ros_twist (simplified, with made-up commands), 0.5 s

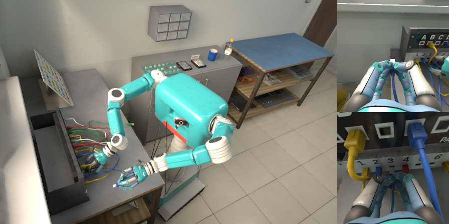R 688 -52 84, 79 -17 -59, -58 -53 -62, 2, tips 0 -1 120, 7 0 123, 0 14 122, -16 0 122. L 638 163 177, 93 -26 -26, -1 -72 70, 7, tips 0 5 120, 4 0 121, 0 -15 122, -15 0 122. Base. Camera 992 663 1164, -58 -49 -66, -73 67 14

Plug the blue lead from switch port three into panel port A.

right_twist: {linear: {x: 0.009, y: -0.002, z: -0.002}, angular: {x: 0.00, y: -0.02, z: 0.01}}
right_gripper: {position: 0.000}
right_thumb: {thumb_x: 0.000, thumb_y: 0.000, thumb_z: 0.000}
right_index: {index_x: 0.000, index_y: 0.000, index_z: 0.000}
right_middle: {middle_x: 0.000, middle_y: 0.000, middle_z: 0.000}
right_ring: {ring_x: 0.000, ring_y: 0.000, ring_z: 0.000}
left_twist: {linear: {x: 0.000, y: 0.000, z: 0.000}, angular: {x: 0.00, y: 0.00, z: 0.00}}
left_gripper: {position: 0.000}
left_thumb: {thumb_x: 0.000, thumb_y: 0.000, thumb_z: 0.000}
left_index: {index_x: 0.000, index_y: 0.000, index_z: 0.000}
left_middle: {middle_x: 0.000, middle_y: 0.000, middle_z: 0.000}
left_ring: {ring_x: 0.000, ring_y: 0.000, ring_z: 0.000}
cmd_vel: {linear: {x: 0.000, y: 0.000}, angular: {z: 0.000}}
